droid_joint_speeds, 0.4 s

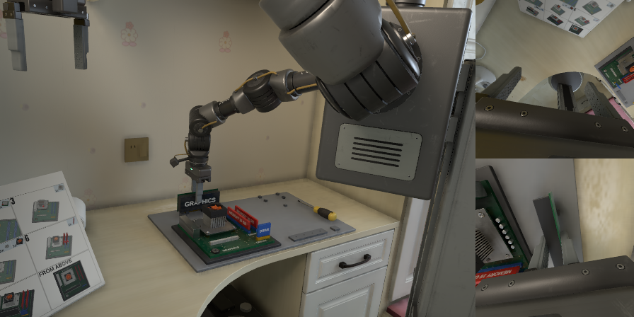R joints 76 16 -129 35 -52 24 -115, 645 -349 833, 0 -1 -100, 83 -55 0, 21. L joints 138 25 -133 84 -78 44 137, 557 309 1306, 0 0 -100, 0 -100 0, 110. Torso joints 850. Base. Camera 9 787 1351, 38 -88 -27, -91 -41 7

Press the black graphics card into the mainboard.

[0.43, 0.40, 0.32, 1.12, -0.33, -0.49, 0.37, 1.00, 0.00, 0.00, 0.00, -0.01, 0.00, 0.00, -0.01, 0.00, -0.001, 0.000, 0.000, 0.000]
